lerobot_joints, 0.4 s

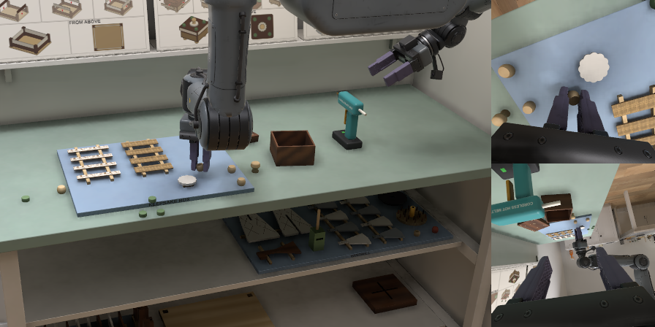R joints 36 72 -68 93 -44 43 18, 382 -290 1010, 0 87 -49, -100 0 0, 70. L joints -9 3 -8 96 -15 -86 -7, 369 193 826, 0 1 -100, 49 87 1, 19. Torso joints 665. Base. Camera -1166 676 1630, 83 -33 -44, -35 -94 4
{"right_j1.pos": 36.0, "right_j2.pos": 72.1, "right_j3.pos": -67.7, "right_j4.pos": 92.7, "right_j5.pos": -44.2, "right_j6.pos": 43.0, "right_j7.pos": 17.6, "right_grip.pos": 74, "left_j1.pos": -8.9, "left_j2.pos": 2.8, "left_j3.pos": -7.5, "left_j4.pos": 95.7, "left_j5.pos": -14.9, "left_j6.pos": -86.2, "left_j7.pos": -6.7, "left_grip.pos": 20, "t1.pos": 665.3, "forward.pos": 0.0, "left.pos": 0.0, "turn_left.pos": 0.0}

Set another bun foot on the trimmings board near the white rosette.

{"right_j1.pos": 36.1, "right_j2.pos": 72.1, "right_j3.pos": -67.7, "right_j4.pos": 92.7, "right_j5.pos": -44.3, "right_j6.pos": 43.0, "right_j7.pos": 17.5, "right_grip.pos": 74, "left_j1.pos": -7.2, "left_j2.pos": 3.3, "left_j3.pos": -10.1, "left_j4.pos": 91.0, "left_j5.pos": -13.9, "left_j6.pos": -82.9, "left_j7.pos": -5.6, "left_grip.pos": 0, "t1.pos": 665.3, "forward.pos": 0.0, "left.pos": -0.2, "turn_left.pos": 0.0}
